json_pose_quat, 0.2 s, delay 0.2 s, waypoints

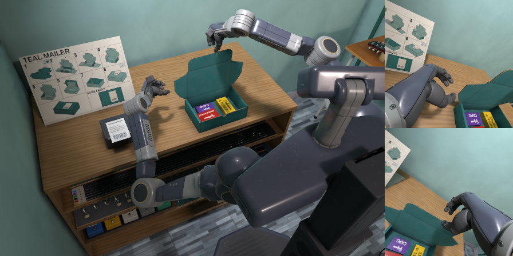R 657 -12 1146, 22 0 -98, 98 -1 22, 22, tips 15 28 125, 24 65 126, 7 65 125, -10 40 66, -22 40 59. L 656 210 998, 18 -85 -50, -98 -21 0, 24, tips 15 -27 124, 24 -66 125, 6 -66 125, -10 -40 66, -21 -39 60. Base. Camera -267 511 1839, 60 -28 -75, -41 -91 1
{"right": {"position": [0.657, -0.012, 1.146], "rotation": [0.077, 0.707, 0.698, 0.078], "gripper": 0.022, "thumb": [0.015, 0.028, 0.125], "index": [0.024, 0.065, 0.126], "middle": [0.007, 0.065, 0.125], "ring": [-0.010, 0.040, 0.066], "little": [-0.022, 0.040, 0.059]}, "left": {"position": [0.656, 0.210, 0.998], "rotation": [0.315, 0.672, -0.545, 0.390], "gripper": 0.024, "thumb": [0.015, -0.027, 0.124], "index": [0.024, -0.066, 0.125], "middle": [0.006, -0.066, 0.125], "ring": [-0.010, -0.040, 0.066], "little": [-0.021, -0.039, 0.060]}, "base": [0.000, 0.000, 0.000]}

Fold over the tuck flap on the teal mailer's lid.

{"right": {"position": [0.657, -0.013, 1.146], "rotation": [0.078, 0.706, 0.699, 0.079], "thumb": [0.015, 0.029, 0.124], "middle": [0.007, 0.066, 0.125], "little": [-0.022, 0.040, 0.060]}, "left": {"position": [0.656, 0.209, 0.998], "rotation": [0.313, 0.674, -0.544, 0.389], "gripper": 0.025, "index": [0.024, -0.067, 0.125]}, "base": [0.000, -0.001, 0.000]}
